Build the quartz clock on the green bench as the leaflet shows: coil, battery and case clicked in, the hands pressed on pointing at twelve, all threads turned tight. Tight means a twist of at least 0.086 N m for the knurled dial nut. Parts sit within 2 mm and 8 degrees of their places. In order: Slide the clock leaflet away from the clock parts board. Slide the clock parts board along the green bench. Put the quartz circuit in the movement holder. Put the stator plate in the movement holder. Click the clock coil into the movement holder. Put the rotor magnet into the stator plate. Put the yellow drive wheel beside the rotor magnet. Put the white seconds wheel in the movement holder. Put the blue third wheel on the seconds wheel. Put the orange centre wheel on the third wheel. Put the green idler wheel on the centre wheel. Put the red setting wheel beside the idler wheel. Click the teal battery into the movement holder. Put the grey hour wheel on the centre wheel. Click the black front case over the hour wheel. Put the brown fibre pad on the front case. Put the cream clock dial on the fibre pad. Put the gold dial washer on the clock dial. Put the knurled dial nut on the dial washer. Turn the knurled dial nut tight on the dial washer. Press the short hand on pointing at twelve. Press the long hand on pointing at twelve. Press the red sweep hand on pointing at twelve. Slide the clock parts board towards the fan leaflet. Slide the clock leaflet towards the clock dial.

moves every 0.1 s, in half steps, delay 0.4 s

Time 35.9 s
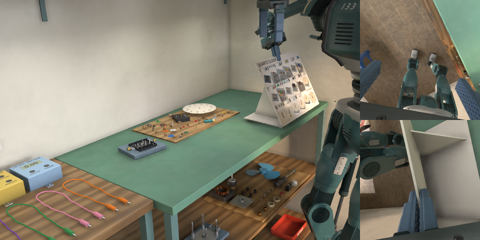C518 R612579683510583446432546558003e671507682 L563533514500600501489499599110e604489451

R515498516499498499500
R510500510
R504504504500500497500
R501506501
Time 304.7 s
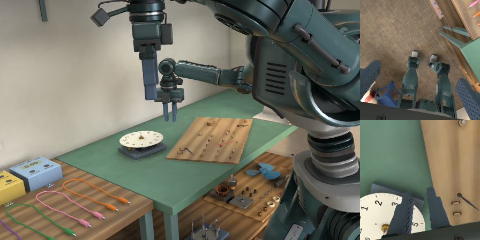C518 R488619601499600499594501467021e561578584 L485544423500600501497499600110e522500358

R617502556500552500500e577496481
R619502557501552499500e565502476
R617504556500552497500e553508475
R616506554500552497500e544508475
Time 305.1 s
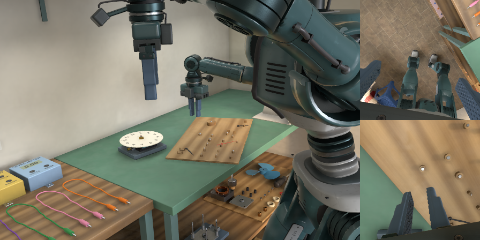C518 R514618613499600499574500433021e581577583 L485544423500600501497499600110e522500358

R604520549500548497500
R590536541500544500500
R561552526500538500500
R532560513501530499500
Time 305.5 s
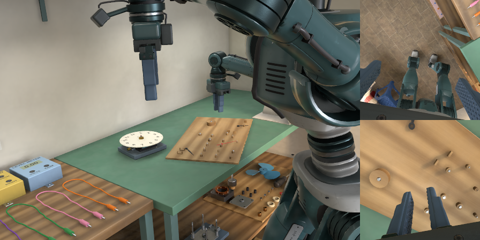C518 R539618625499600500543500410021e596577578 L485544423500600501497499600110e522500358

R512550505501518499500
R501534501500508500500
R500518500500504500500
hold
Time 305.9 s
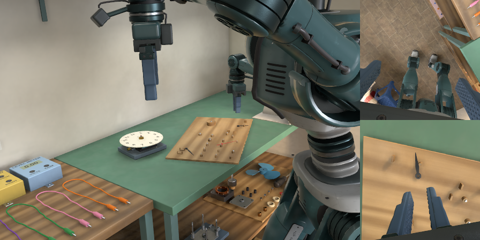C518 R557623634499600500514500401021e601580574 L485544423500600501497499600110e522500358

hold
hold
R501516499
R501530499
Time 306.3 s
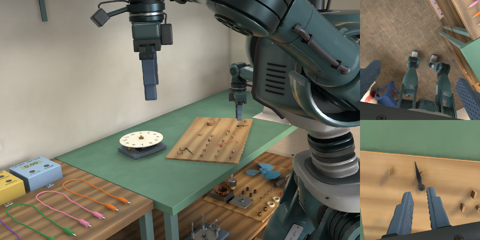C518 R559632635499600500502500400021e600583572 L485544423500600501497499600110e522500358

R501530499
R501524499499498499500
R500518500
R500514500
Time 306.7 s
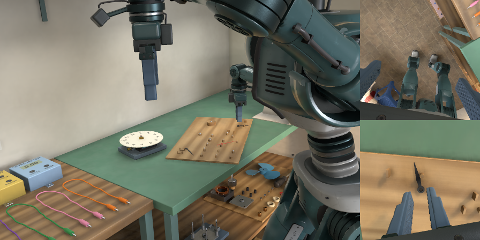C518 R559635635499600500502500400021e600583572 L485544423500600501497499600110e522500358

R500508500
R500504500
hold
R500504500500500500479
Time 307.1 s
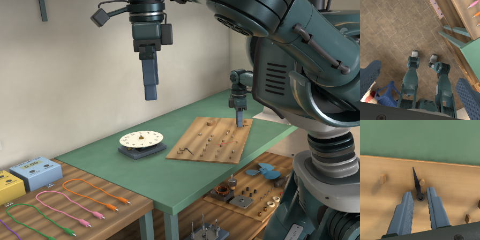C518 R559640634500600499503499400021e599585571 L485544423500600501497499600110e522500358

hold
hold
hold
hold
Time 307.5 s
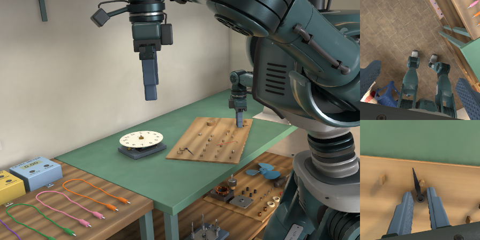C518 R559641634499600500503500400020e599585571 L485544423500600501497499600110e522500358

hold
R501488499
R500468497e510486507
R497446500
R496432499
R481420491
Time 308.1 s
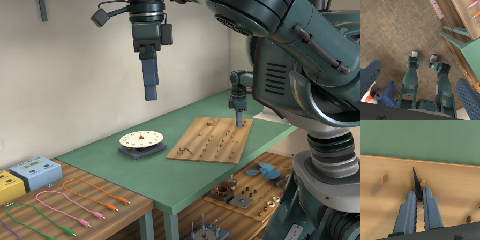C518 R559641635499600500503500400011e599585571 L485544423500600501497499600110e522500358

R462416482e497478519
R433440469e493472526
R407470456e477482525
R393490451e459498522
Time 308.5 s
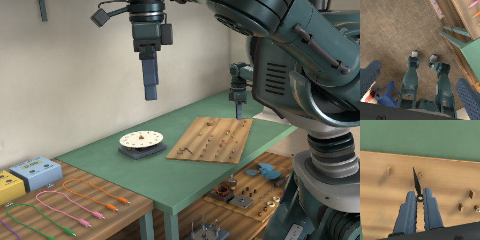C518 R559630634499600500503500400011e601582572 L485544423500600501497499600110e522500358

R390498451500496500500e449502521
R392500450501470499500e446490527
R392498450504440496500e445474534
R392500450504428496500e439464537
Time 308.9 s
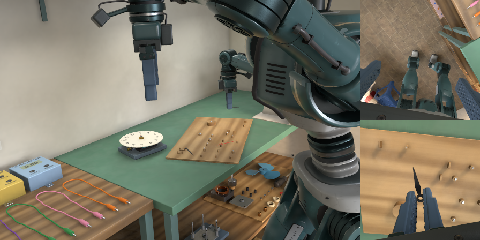C518 R545617628500600500503500400011e598577577 L485544423500600501497499600110e522500358

R390500451504426496500e429460536
R399500454503432494500e422462529
R408500459500438494500
R415500463500442494500
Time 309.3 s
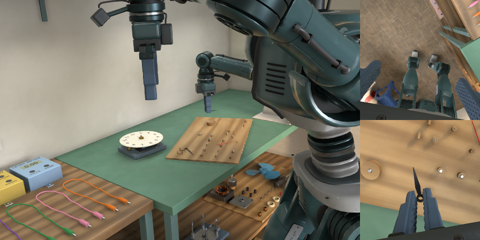C518 R524617618502600501518500402011e586575583 L485544423500600501497499600110e522500358

R426500468501448496500
R432500471501454496500
R431500469500454494500
R421500465498446493500
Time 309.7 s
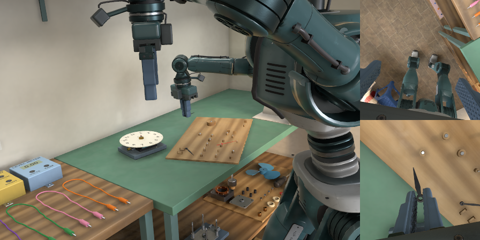C518 R499617606506600506569500428011e570565590 L485544423500600501497499600110e522500358

R412500460498440490500
R407500456499434489500
R407500456499430489500
R422510464498428487500
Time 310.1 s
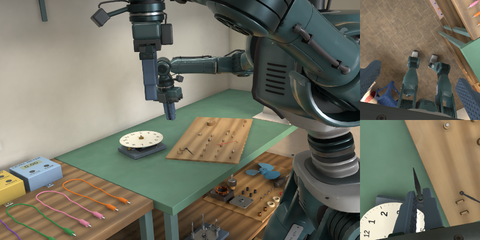C518 R484617599508599509591496458011e554564589 L485544423500600501497499600110e522500358

R438522473498428485500
R462530485498428485500
R484532494495430485500
R497524500497452489500
